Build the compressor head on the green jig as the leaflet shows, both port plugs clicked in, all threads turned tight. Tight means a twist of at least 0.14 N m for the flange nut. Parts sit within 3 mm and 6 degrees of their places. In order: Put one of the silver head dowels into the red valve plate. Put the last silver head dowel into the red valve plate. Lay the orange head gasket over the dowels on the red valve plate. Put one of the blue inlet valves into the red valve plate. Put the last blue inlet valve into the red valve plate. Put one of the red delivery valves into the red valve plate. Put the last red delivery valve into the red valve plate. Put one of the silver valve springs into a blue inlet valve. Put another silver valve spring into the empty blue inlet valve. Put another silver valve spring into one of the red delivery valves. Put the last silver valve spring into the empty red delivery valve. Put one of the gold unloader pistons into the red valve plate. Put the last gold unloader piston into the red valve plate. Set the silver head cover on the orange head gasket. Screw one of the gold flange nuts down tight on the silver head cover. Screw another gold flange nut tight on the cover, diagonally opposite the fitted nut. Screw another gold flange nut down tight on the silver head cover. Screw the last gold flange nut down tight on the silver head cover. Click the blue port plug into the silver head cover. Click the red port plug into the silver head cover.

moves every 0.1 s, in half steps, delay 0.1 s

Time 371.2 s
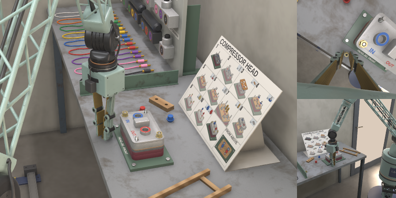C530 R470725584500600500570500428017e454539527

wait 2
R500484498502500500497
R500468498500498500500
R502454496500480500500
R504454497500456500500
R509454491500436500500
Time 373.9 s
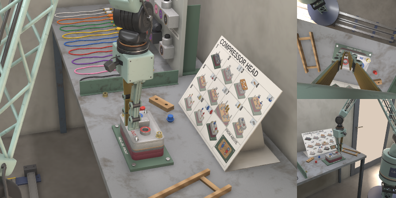C530 R495698557499600501448499585017e464518494

R516516482498474500500
R507516493
hold
hold
hold
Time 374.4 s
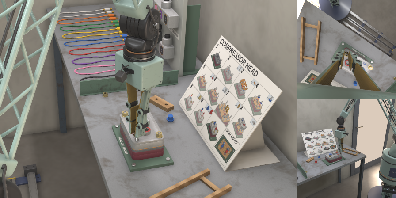C530 R498701554499600500434499575017e466519495

hold
hold
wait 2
R498504500
R498506502
R500510502
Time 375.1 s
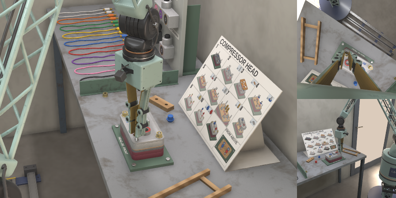C530 R498702554500600500434500576017e466520495

R500512500
R500514498
R500512500
R500506500
hold
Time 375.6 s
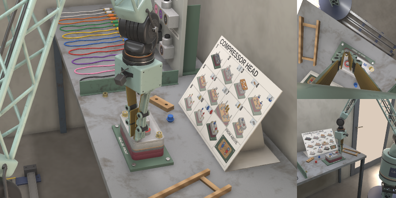C530 R498704554500600500434500576017e467521497

hold
R500502500500534500500
R500502500500568500500
R500502500500584500500
R500502500500586500500
R500502500500586500500
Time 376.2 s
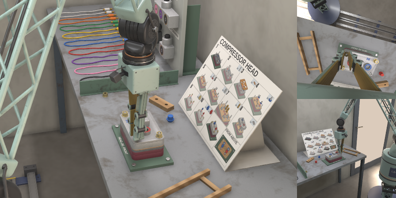C530 R498704554500600500474500597017e467521497

R500502500500586500500
R500502500500586500500
R500502500500586500500
R500502500500586500500
R500502500500586500500
